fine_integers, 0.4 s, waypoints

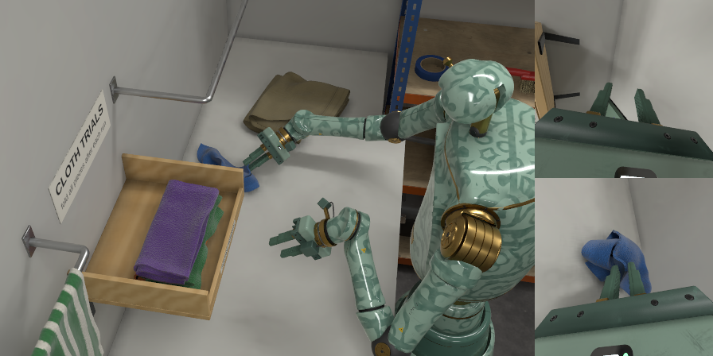R 654 -268 37, 70 58 -41, 48 3 87, 16. L 483 151 190, 82 1 -58, -58 0 -82, 41. Base. Camera 310 1206 1566, 13 -68 -72, -98 -19 0
65370,-26771,3725,13233,20029,14880,1585,48303,15067,19014,-16499,16336,-8434,4059,0,0,0

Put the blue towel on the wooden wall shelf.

64987,-26608,2967,13199,20015,14864,286,48310,15079,19009,-16499,16335,-8431,4059,0,0,0
